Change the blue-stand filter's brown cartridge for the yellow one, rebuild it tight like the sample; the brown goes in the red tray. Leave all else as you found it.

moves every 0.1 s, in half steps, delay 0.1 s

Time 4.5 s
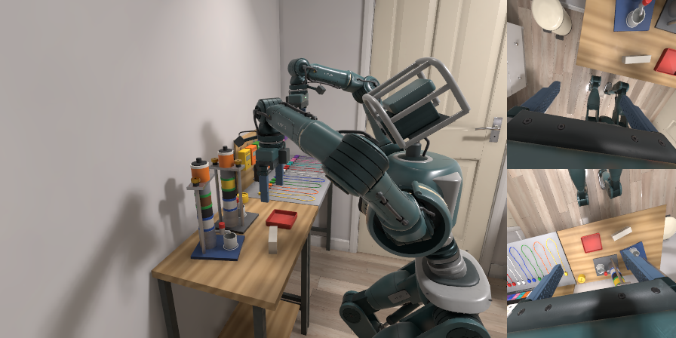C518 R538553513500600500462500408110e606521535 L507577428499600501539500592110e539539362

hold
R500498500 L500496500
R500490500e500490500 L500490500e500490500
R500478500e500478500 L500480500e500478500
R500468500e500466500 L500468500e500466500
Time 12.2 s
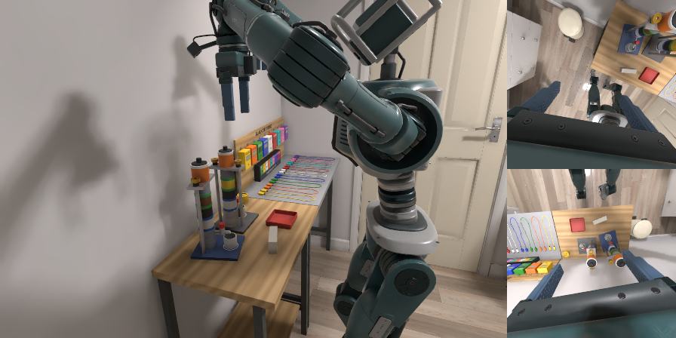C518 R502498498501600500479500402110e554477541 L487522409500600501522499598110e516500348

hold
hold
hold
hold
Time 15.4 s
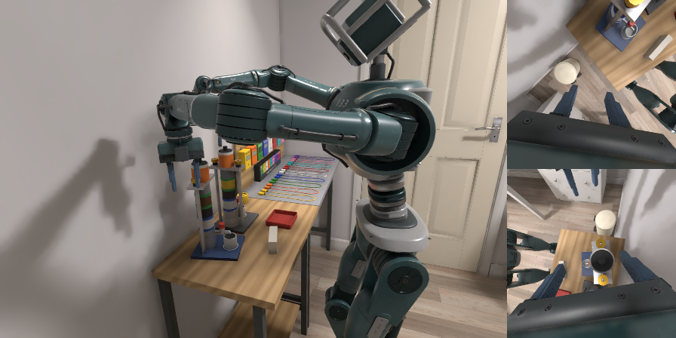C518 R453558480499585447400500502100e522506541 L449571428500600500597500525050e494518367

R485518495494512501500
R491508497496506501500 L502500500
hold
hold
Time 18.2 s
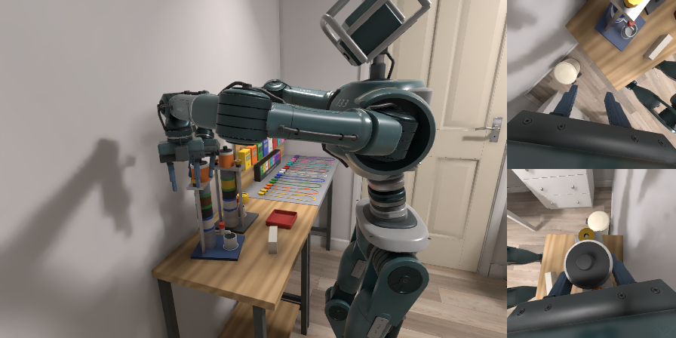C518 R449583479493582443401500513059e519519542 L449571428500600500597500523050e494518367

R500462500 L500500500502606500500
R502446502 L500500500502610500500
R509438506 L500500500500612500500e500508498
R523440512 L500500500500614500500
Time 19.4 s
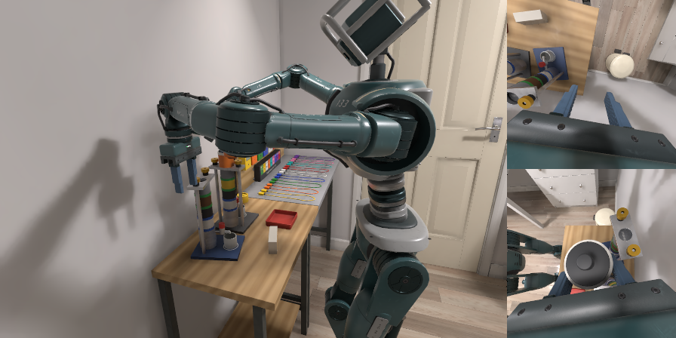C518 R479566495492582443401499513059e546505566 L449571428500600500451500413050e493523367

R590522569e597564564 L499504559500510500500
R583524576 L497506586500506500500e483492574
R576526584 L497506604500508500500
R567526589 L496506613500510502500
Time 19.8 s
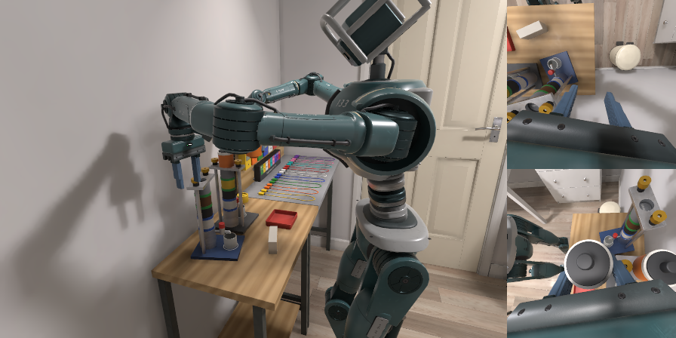C518 R497570508492582443401499513059e566516578 L449572439500600500438500421050e490522377

R550526599 L499508606500510500500
R537528605 L497508594500508500500
R519530604 L498504567500506502500
R506534599 L500502543502504502500
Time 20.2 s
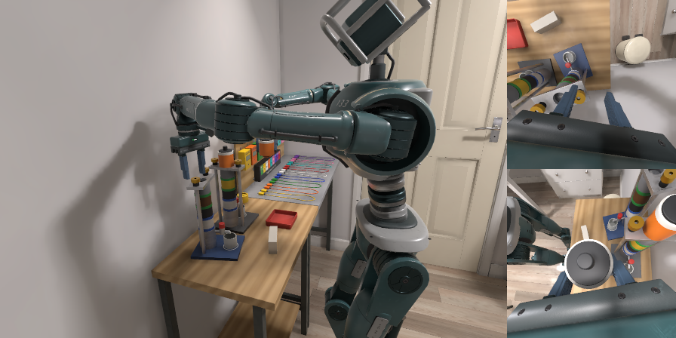C518 R509576529492582443401499513059e585528583 L448573461501600499433500426050e489524399

R500550587 L499502518
R498572578 L497502507
R497590562
R496602547
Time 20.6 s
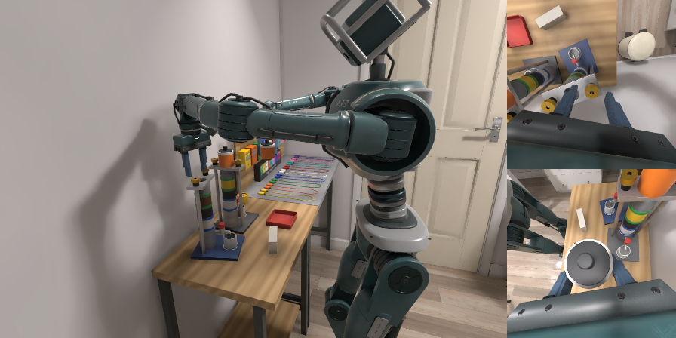C518 R509586547492582443401500513059e588531583 L448574467500600500432500427050e489524404

R498608535e472514501 L500500500e500502498
R498610525 Le500494502
R499610518
R499610516
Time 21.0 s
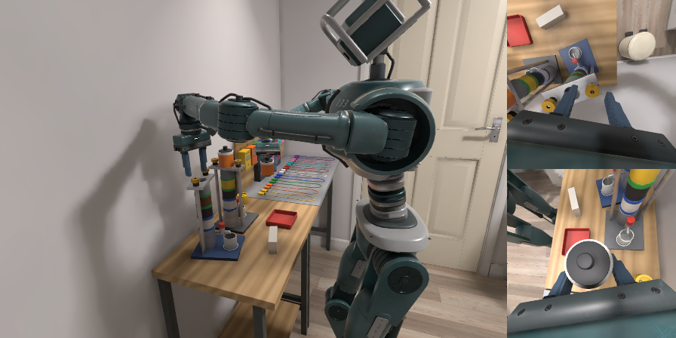C518 R509609555493582443401500513059e582534583 L448574467500600500432500427050e489524404

R500608510
R499600506
R499584504
R498566502
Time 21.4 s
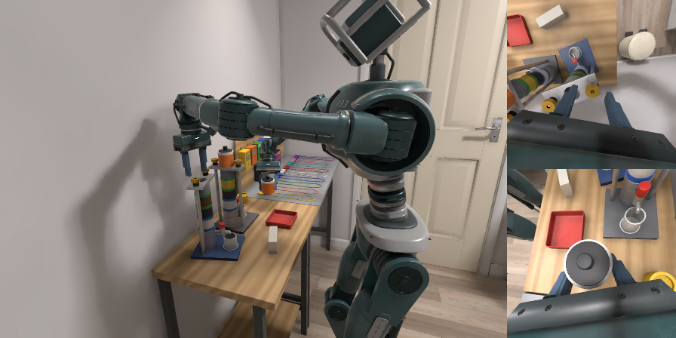C518 R509632557493582443401500513059e571540581 L448574467500600500432500427050e489523404

R500544502
R500526502
R500510500
hold
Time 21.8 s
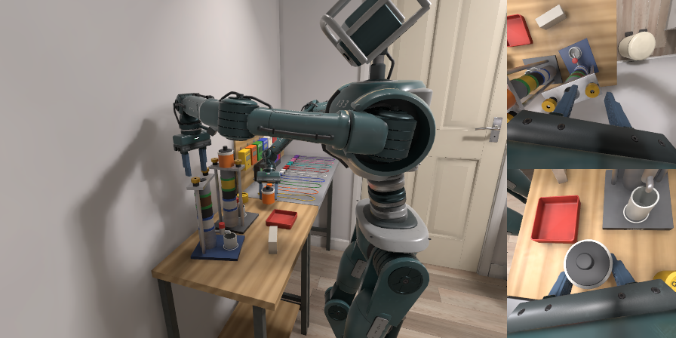C518 R509642558492582443401500513059e566545580 L448574467500600500432500427050e489523404

hold
hold
hold
R500508500 L498506500500502500494
R500516500 L494514501500506500500
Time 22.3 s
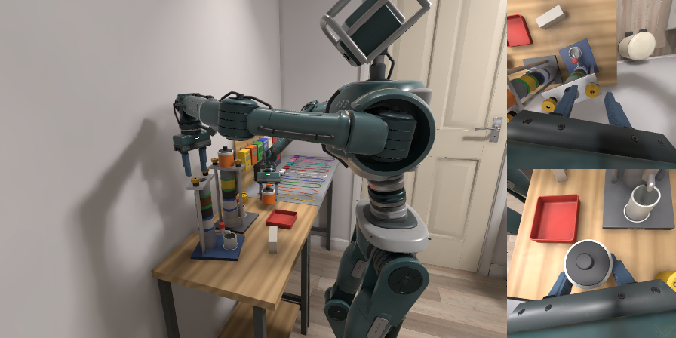C518 R509643558492582443401500513059e566545580 L448574467500600500432500427050e489524404

R500522500 L492526501500508500500
R500522502 L492534501500508500500
R500520502 L496530501500506500500
R500514500 L500520500
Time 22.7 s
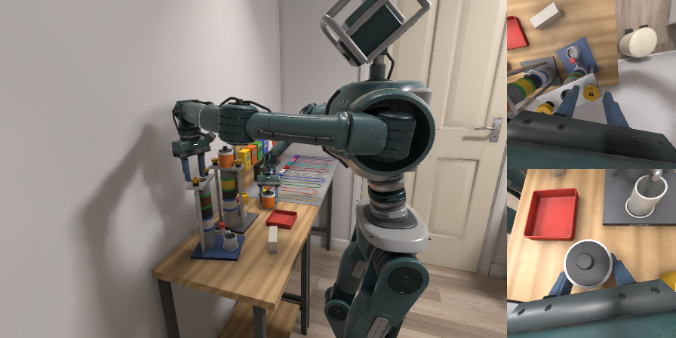C518 R509647558492582443401500513059e564548579 L446579468500600500428500431044e489526405

L500510500
R500504500502500500500
hold
L500500502500500500474
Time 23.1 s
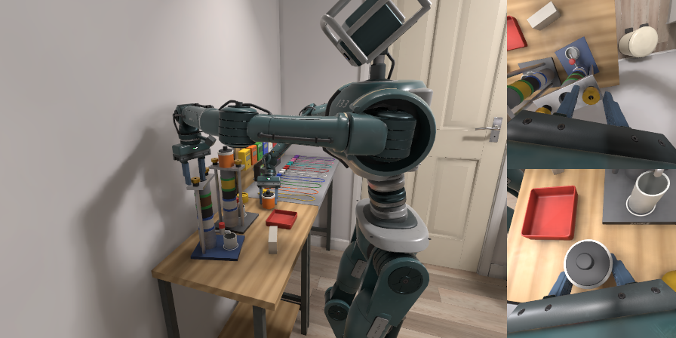C518 R509648558492582443401500513059e564549578 L446581467500600500428500431044e489528406

hold
hold
hold
L500500500500492500500
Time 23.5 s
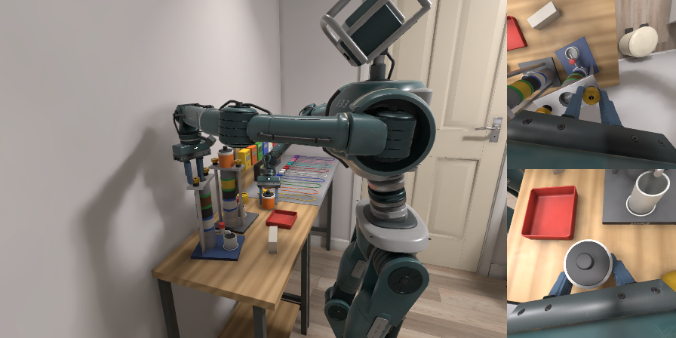C518 R509648558492582443401500513059e564548578 L446581468500600500428500431029e489528406

L500500500500454500500
L500500500500412500500e498494502
L498500500498390500500
L498500500498384500500
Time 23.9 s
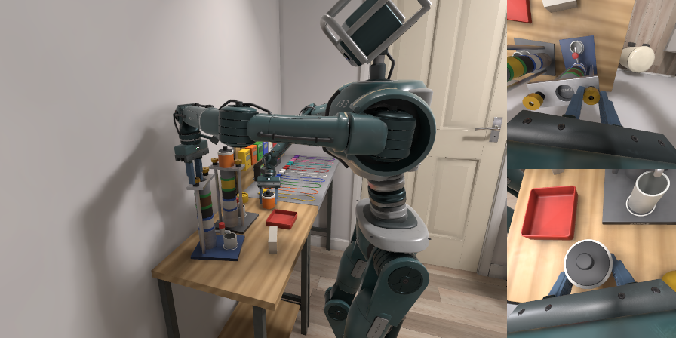C518 R509648558492582443401500513059e564548578 L447581468500600500462500408027e489528405

L498500500498384500500e501496504
L498500498498384500500
L498500498498384500500e501490504
L498500498498386498500
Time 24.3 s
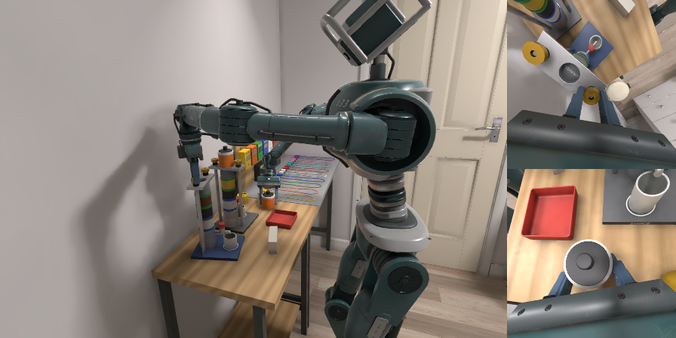C518 R509648558492582443401500513059e564548578 L447581468500600500543500410027e489527406

L499500496498384498500
L499500496498384498500
L499500496498384498500e501492504
L499500496498384498500
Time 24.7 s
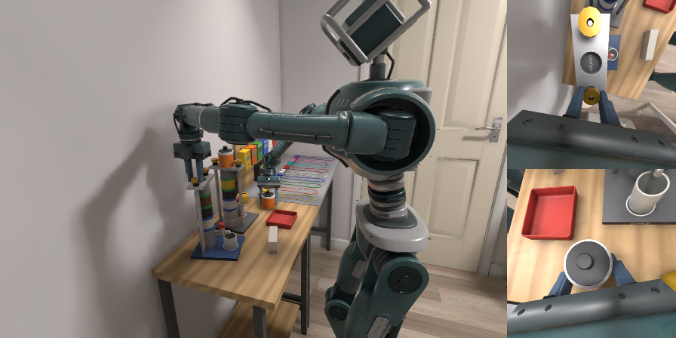C518 R509648558492582443401500513059e563548578 L446581468499600501596501472027e489526406

L501500496498384498500
L501500496498384498500e502494500
L503500495498384498500
L503500495498386498500
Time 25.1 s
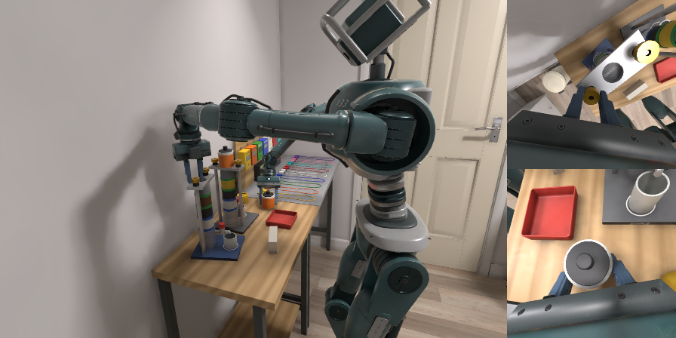C518 R509648558492582443401500513059e563548578 L446581468499600500585501553027e489525406

L503500495500384498500e500492500
L503500495499384496500
L506500497499386496500
L506500497500386498500e500492500
